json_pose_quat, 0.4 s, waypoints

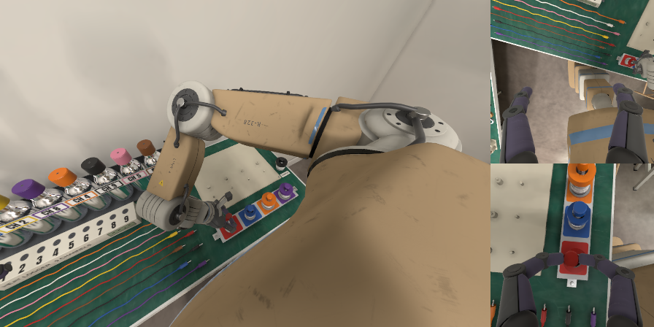R 255 -194 82, -12 -46 -88, -97 26 0, 18, tips 0 -19 129, 0 15 130. L 294 185 448, 0 0 -100, 0 -100 0, 126, tips 0 75 146, 0 -74 147. Base. Head -49 51. Camera 67 -56 664, 41 -48 -77, -76 -65 0
{"right": {"position": [0.255, -0.194, 0.082], "rotation": [0.193, 0.591, -0.769, 0.149], "gripper": 0.018, "thumb": [0.000, -0.019, 0.129], "index": [0.000, 0.015, 0.130]}, "left": {"position": [0.294, 0.185, 0.448], "rotation": [0.001, 1.000, 0.000, -0.001], "gripper": 0.126, "thumb": [0.000, 0.075, 0.146], "index": [0.000, -0.074, 0.147]}, "base": [0.000, 0.000, 0.000], "head": [-0.861, 0.883]}

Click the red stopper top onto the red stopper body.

{"right": {"position": [0.249, -0.186, 0.075], "rotation": [0.197, 0.571, -0.784, 0.144], "gripper": 0.003, "thumb": [0.000, -0.009, 0.125], "index": [0.000, -0.003, 0.120]}, "left": {"rotation": [0.000, 1.000, 0.000, 0.000]}}
